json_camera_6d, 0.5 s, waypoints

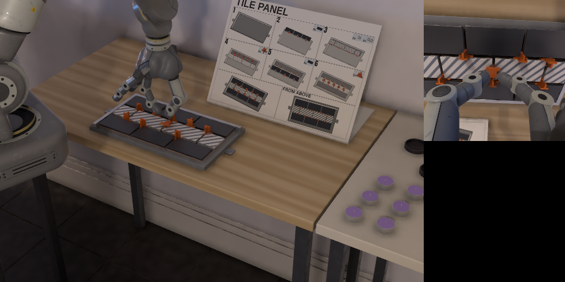R -124 -83 1616, 2 83 56, -84 -28 45, 13, tips 0 -20 176, 30 124 157, 0 17 178, -30 124 157. Base. Camera 906, -2 -83 -56
{"arm": {"position": [-0.124, -0.083, 1.616], "rotation": [-0.534, 0.480, -0.695, -0.845, -0.285, 0.453], "gripper": 0.013, "thumb": [0.000, -0.020, 0.176], "index": [0.030, 0.124, 0.157], "middle": [0.000, 0.017, 0.178], "ring": [-0.030, 0.124, 0.157]}, "base": [0.000, 0.000, 0.000]}

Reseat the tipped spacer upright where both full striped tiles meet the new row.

{"arm": {"position": [-0.124, -0.061, 1.632], "rotation": [-0.534, 0.481, -0.695, -0.845, -0.284, 0.453], "gripper": 0.014, "thumb": [0.000, -0.020, 0.176], "index": [0.030, 0.125, 0.157], "middle": [0.000, 0.018, 0.178], "ring": [-0.030, 0.124, 0.157]}, "base": [0.000, 0.000, 0.000]}
